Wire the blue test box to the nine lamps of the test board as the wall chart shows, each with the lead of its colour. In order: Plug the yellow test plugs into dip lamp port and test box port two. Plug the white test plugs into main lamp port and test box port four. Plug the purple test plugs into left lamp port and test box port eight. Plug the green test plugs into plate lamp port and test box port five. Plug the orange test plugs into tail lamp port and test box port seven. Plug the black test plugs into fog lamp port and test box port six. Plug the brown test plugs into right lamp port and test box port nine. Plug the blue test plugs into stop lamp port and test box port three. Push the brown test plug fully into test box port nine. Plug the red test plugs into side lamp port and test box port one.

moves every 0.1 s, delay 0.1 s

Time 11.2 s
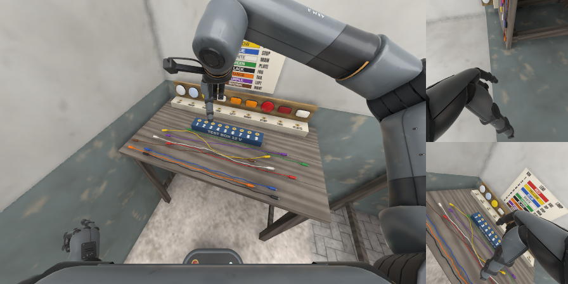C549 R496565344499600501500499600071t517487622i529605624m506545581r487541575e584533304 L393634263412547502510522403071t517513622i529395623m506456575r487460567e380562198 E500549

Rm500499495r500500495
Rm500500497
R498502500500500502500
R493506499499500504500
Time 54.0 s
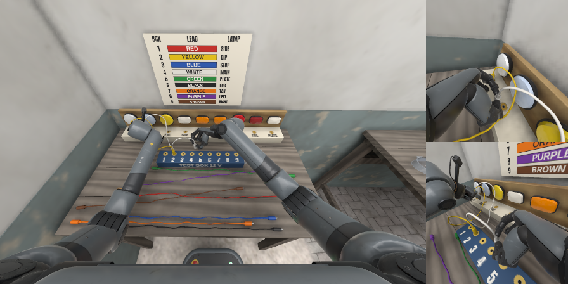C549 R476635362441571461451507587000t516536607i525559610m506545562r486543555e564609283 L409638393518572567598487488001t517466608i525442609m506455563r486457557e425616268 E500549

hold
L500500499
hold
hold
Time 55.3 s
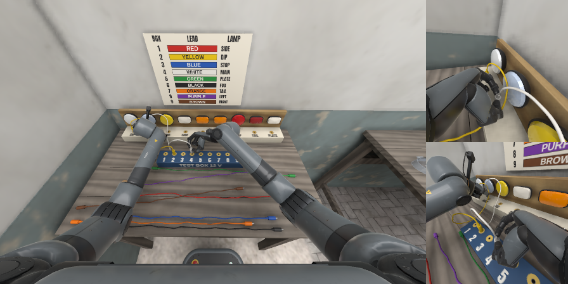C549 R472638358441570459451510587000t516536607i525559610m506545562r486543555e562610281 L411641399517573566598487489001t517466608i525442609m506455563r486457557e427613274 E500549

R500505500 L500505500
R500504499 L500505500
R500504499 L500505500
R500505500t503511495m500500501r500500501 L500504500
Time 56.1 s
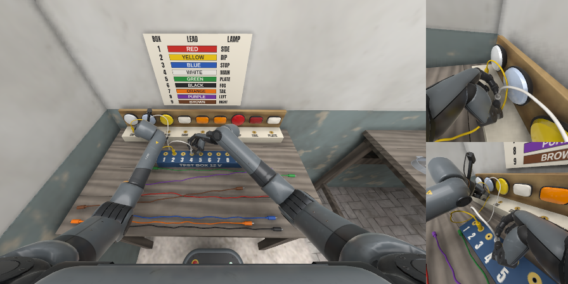C549 R472640358441570459451509587000t516535607i525559609m506545563r486543556e561611281 L411643399517572567598487489001t517466607i525442609m506455563r486457557e427614275 E500549

Rt505521488i498480485 Lt504479488i498520486
Lt504478487i498521485
Lt505478487
L499505501500500499500
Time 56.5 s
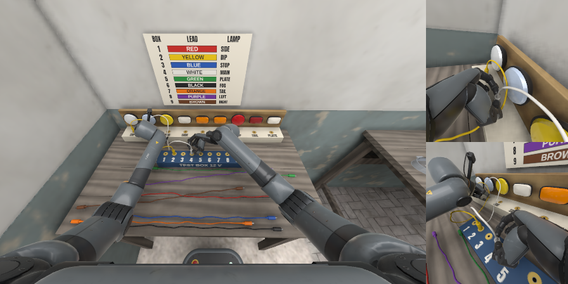C549 R472640358441570459451509587000t515536607i525559609m506545563r486543556e561611281 L411643399517572567598487489001t516466607i525442609m506455563r486457557e427614275 E500549

L499507501
L499509501
L499510501
R500505501499500499500 L500511501
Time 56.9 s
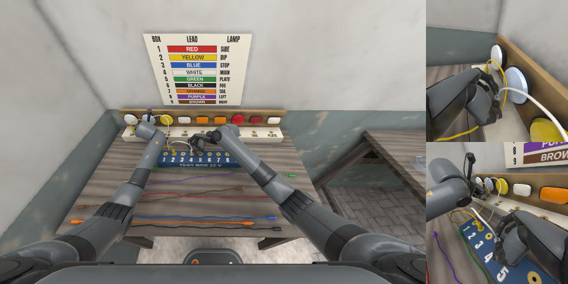C549 R472640358441570459451509587000t515536607i525559609m506545563r486543556e561611282 L411643400518572567598486488000t515465607i525442610m506455563r486457557e427614275 E500549

R499506502498500499500 L500513500
R499508502 L499514500
R500509502 L499516500
R500511502 L500517500
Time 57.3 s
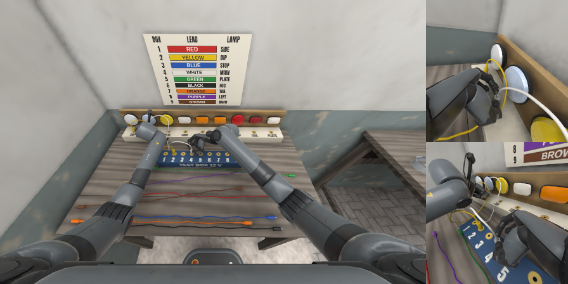C549 R472640359441570459451510587000t515536607i525559609m506545563r486543556e561610283 L411644400518571568598487488000t515465607i525442609m506455563r486457557e427614275 E500549

R500512502 L500515501
R500513501 L497515501
R500514501 L496514501
L499513500
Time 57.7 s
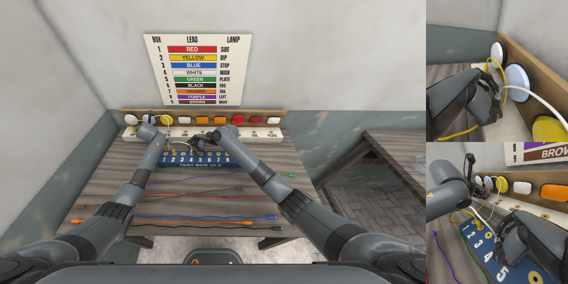C549 R471642359441570459451510587000t515536607i525559609m506545563r486543556e560611283 L411645401518571568598487488001t516465607i525442610m506455563r486457557e427614276 E500549

L502513499
R501509502 L501509499e497501497
R501506501 L500506500
L499505500499500500500
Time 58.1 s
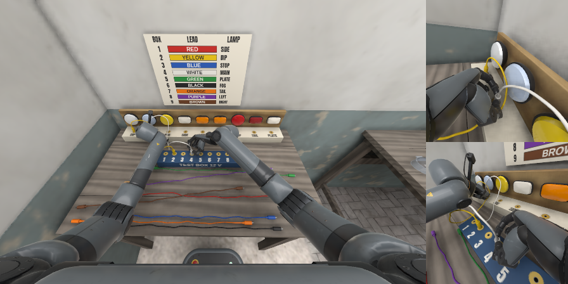C549 R471642359441570459451510587000t515536606i525559609m506545563r486543556e561611282 L411645400518571568598486488000t516465607i525442610m506455563r486457557e427614275 E500549

hold
hold
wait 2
R501503501t503512494i499488493 L500503500t505479489i499520486m500500501
R500500500500500500500t500501500i500499500 L500500500t503489494i499511492m500501504r500501504
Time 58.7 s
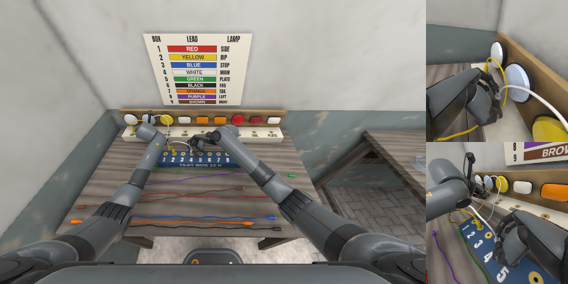C549 R471642358441570458451511587000t515536606i525559609m506545563r486543556e561611282 L411645400518571568598487488000t516465607i525442610m506455563r486457557e426614275 E500549

Rt500499500i500501500 Lt501502500i500498498m500502508r500501505
R500499500t500498500i500502500 L500499500t501507501i500493499m500500507r500503507
R501494501t500497500i500503500 L499493498t502508502i501492500m500500506r500501507
R504487503t500497500i500503500 L498486495t502508501m500500505
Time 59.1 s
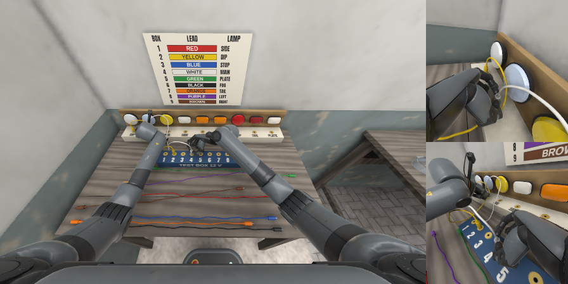C549 R472641358442570458451511587001t515535607i525560610m506545563r486543556e561611281 L411645399518572567598486488003t516467607i525440608m506457570r487459562e427614274 E500549

R511478508t501495500i500505499m500499504r500498503 L496478486t500503499i500498500r500500503
R519472510501501498500t502495501m500500506r500497506 L494471476498502502500t500500499m500500502
R532469502503503493500i500502500m500500506r500497506 L494465465494505507500
R543468491505504487500m500500506r500499506 L496462456490508512500e481505475
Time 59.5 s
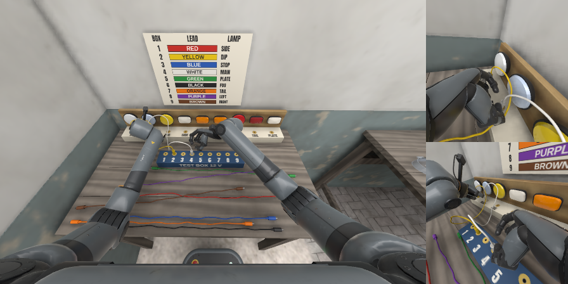C549 R476633361442571459452511587008t516530607i526565609m506544567r487541559e564609283 L409636393518573566598487487012t517474607i526434609m506457575r487460567e425616269 E500549

R548469483506505484500t501499500m500499505r500500505 L498461451488511515500e477502475
R549471479506505482500m500499504 L499464451486512517500e476499478
R549474478507505481500 L499471454485513518500
R549478479507506479500m500500502 L500478458484513518500
